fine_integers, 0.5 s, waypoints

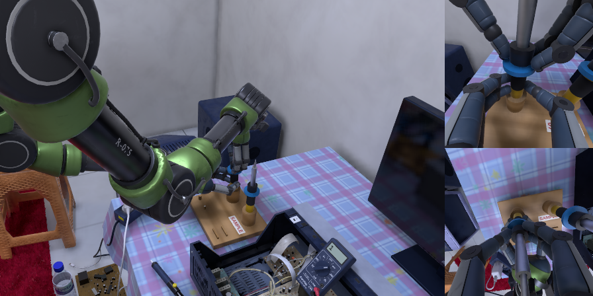R 626 9 150, 0 -3 -100, -37 -93 3, 19, tips 0 -18 144, 12 14 146, -12 20 147. L 619 8 91, 91 -22 -34, -23 -97 0, 16, tips 0 15 145, 12 -18 147, -12 -19 146. Base. Camera 14 -601 800, 55 61 -57, 76 -65 5
62561,939,15047,30519,-5890,50,1859,0,-1849,14423,1151,1424,14603,-1152,2016,14702,61928,829,9105,24543,-2915,17153,1607,0,1511,14469,1152,-1754,14652,-1151,-1859,14576,0,0,0

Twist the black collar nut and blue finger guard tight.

62580,1101,15062,29678,-9693,248,2393,0,-2160,14455,1152,1739,14619,-1151,2410,14714,61998,821,9089,24549,-2891,17150,93,0,-515,13625,1151,524,13655,-1151,-36,13860,6,7,-2
